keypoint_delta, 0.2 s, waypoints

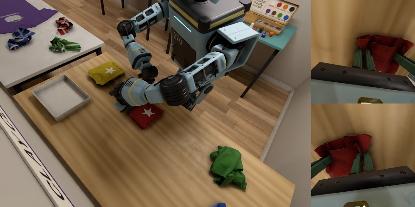R 2 824 685, -13 98 -14, 67 19 72, 9. L -85 825 595, 13 98 15, 67 -20 71, 8. Base. Camera 844, 8 78 62, 100 -10 0

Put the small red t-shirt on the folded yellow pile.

R500499501503501503497499497 L502498499496501496503499502 B500500500
